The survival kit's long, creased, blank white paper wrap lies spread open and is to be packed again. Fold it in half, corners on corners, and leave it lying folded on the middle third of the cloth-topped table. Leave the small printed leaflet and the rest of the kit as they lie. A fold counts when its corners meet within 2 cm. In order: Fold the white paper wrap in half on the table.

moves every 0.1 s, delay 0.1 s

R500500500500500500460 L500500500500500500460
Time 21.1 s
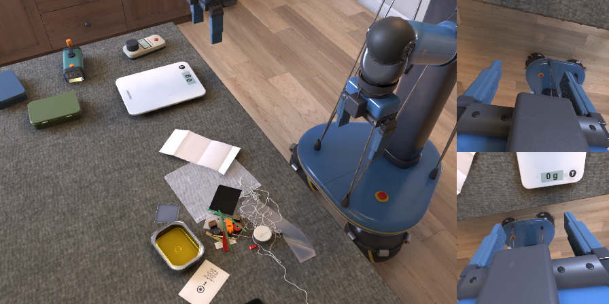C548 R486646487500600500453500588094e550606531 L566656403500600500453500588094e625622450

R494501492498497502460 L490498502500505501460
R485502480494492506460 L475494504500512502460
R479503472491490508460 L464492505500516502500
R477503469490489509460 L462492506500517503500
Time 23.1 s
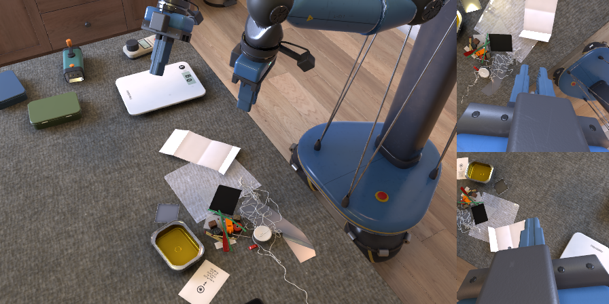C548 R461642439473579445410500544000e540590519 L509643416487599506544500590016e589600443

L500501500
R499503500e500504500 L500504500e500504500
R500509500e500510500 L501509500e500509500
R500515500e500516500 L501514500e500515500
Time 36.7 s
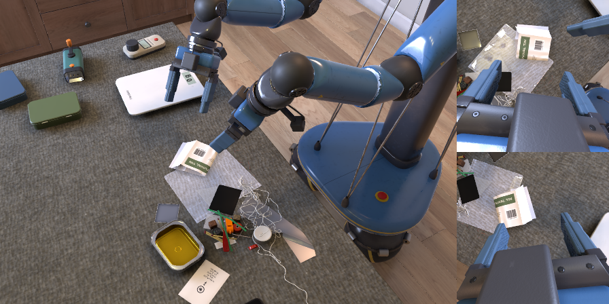C548 R474670443474579445410501543091e549644524 L498662414451584524543500590094e592642436

hold
hold
hold
R501499499
hold
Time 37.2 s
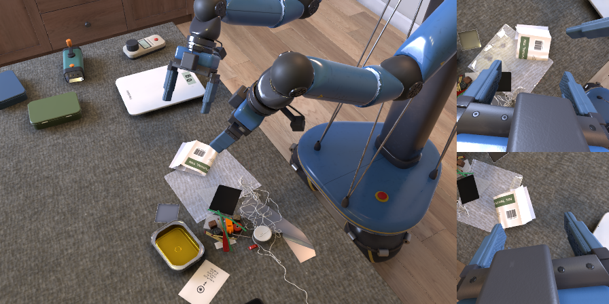C548 R474669443474579445410501543094e549644524 L498662415451584524543500590094e592642437

hold
hold
hold
hold
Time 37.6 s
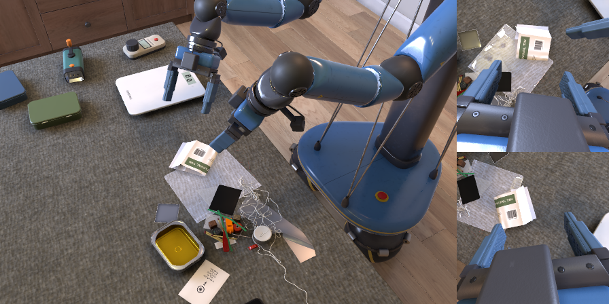C548 R474669443474579445410501543094e549644524 L498662414451584524543500590094e592642437

hold
hold
hold
hold
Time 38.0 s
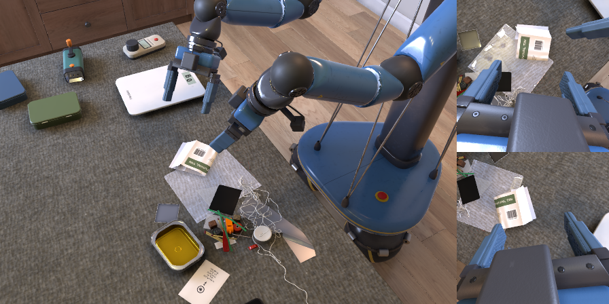C548 R474669443474579445410501543094e549644524 L498662414451584524543500590094e592642437

done
